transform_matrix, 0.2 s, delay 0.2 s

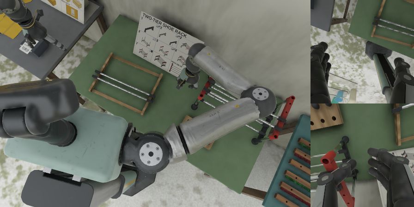R 470 -313 268, 1 0 -100, 41 91 0, 22, tips 0 -21 145, 23 19 147, 0 19 147, -23 20 147. L 430 362 444, -1 1 -100, 0 -100 -1, 126, tips 0 76 145, 23 -74 147, 0 -74 147, -23 -74 147. Base. Camera 39 -260 1260, 28 8 -96, 24 -97 -1
right matrix: -0.914 0.407 0.010 0.470 0.407 0.914 -0.003 -0.313 -0.010 0.001 -1.000 0.268; gripper: 0.022; thumb: 0.000 -0.021 0.145; index: 0.023 0.019 0.147; middle: 0.000 0.019 0.147; ring: -0.023 0.020 0.147
left matrix: 1.000 0.000 -0.006 0.430 0.000 -1.000 0.005 0.362 -0.006 -0.005 -1.000 0.444; gripper: 0.126; thumb: 0.000 0.076 0.145; index: 0.023 -0.074 0.147; middle: 0.000 -0.074 0.147; ring: -0.023 -0.074 0.147
base: 0.000 0.000 0.000

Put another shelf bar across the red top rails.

right matrix: -0.993 0.116 0.007 0.471 0.116 0.993 -0.003 -0.249 -0.008 -0.003 -1.000 0.237; gripper: 0.023; middle: 0.000 0.020 0.147
